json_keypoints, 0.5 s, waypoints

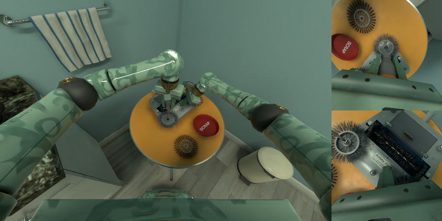R 610 -102 811, 3 52 -86, 99 13 11, 0. L 498 -12 932, -2 2 -100, 34 94 2, 32. Base. Head 0 52. Camera 151 0 1334, 62 0 -79, 0 -100 0
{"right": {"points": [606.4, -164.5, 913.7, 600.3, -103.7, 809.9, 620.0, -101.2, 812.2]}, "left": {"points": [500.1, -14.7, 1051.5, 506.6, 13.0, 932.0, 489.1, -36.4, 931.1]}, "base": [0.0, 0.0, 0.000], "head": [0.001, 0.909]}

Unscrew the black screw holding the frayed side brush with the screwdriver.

{"right": {"points": [606.9, -163.8, 906.5, 600.7, -103.6, 802.4, 620.5, -101.1, 804.6]}, "left": {"points": [504.1, -16.6, 1046.1, 495.7, -7.6, 926.3, 505.2, -25.2, 926.0]}}
